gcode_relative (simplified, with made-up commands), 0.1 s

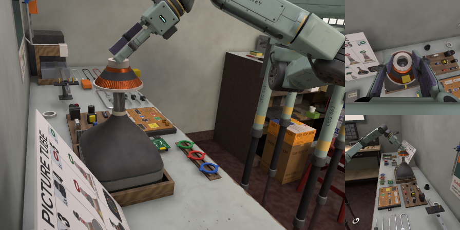R 829 -114 1095, 63 -31 -71, -45 -90 0, 46. Base. Camera 1146 447 1209, -61 -70 -38, -77 63 8

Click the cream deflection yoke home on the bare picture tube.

G91 G1 X0.4 Y0.1 Z-5.4 A0.0 B0.0 C0.0 S35.8
